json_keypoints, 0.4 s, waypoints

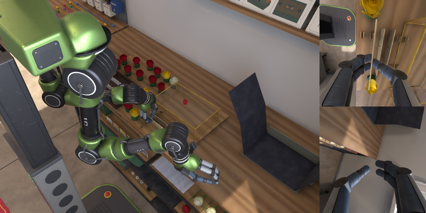R 281 -538 246, 42 -67 -61, 33 -51 79, 13, tips 0 -15 146, 12 14 146, -12 14 147. L 403 -60 99, 9 0 -100, 100 2 9, 0, tips 0 5 144, 12 -8 146, -12 -8 146. Base. Camera -203 -835 1164, 46 53 -71, 74 -68 -3
{"right": {"points": [230.1, -457.5, 320.1, 275.2, -529.2, 233.6, 286.1, -546.0, 259.2], "thumb": [0.0, -15.4, 145.7], "index": [11.5, 14.5, 146.3], "middle": [-11.5, 13.9, 146.7]}, "left": {"points": [391.7, -59.8, 218.3, 412.9, -60.1, 99.8, 393.0, -60.4, 97.9], "thumb": [0.0, 5.1, 144.1], "index": [11.5, -7.6, 145.9], "middle": [-11.5, -7.7, 146.2]}, "base": [0.0, 0.0, 0.000]}

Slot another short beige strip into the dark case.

{"right": {"points": [230.0, -457.3, 320.1, 275.1, -529.2, 233.8, 285.9, -545.8, 259.2], "thumb": [0.0, -15.1, 145.8], "index": [11.5, 14.2, 146.3], "middle": [-11.5, 13.8, 146.8]}, "left": {"points": [405.3, 40.0, 249.8, 423.6, 40.9, 130.8, 404.6, 34.7, 129.5], "thumb": [0.0, -23.8, 124.2], "index": [11.5, 17.3, 132.0], "middle": [-11.5, 18.2, 132.1]}, "base": [0.0, -0.1, 0.000]}
